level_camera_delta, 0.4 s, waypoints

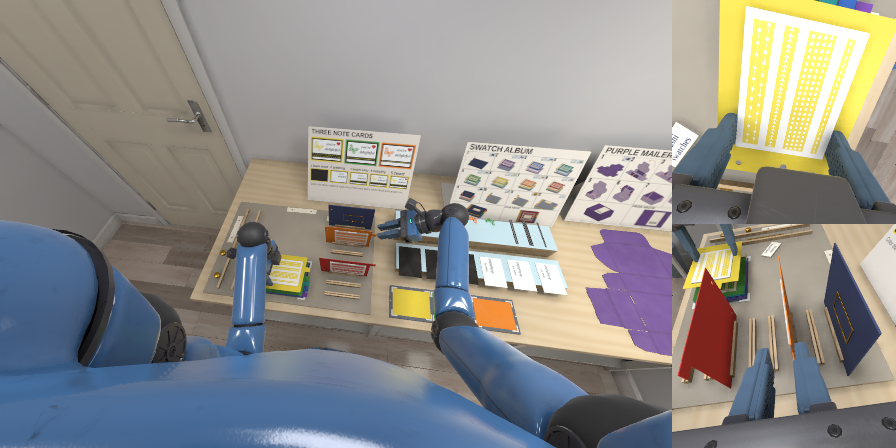R 153 709 426, -81 58 12, 12 -4 99, 22. L -216 788 326, 0 100 0, -13 0 -99, 87. Base. Head 11 57. Camera 860, 0 84 54, 100 0 0

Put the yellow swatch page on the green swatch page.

R498504501500500500500 L500500500500500500483 B500500500 E500500
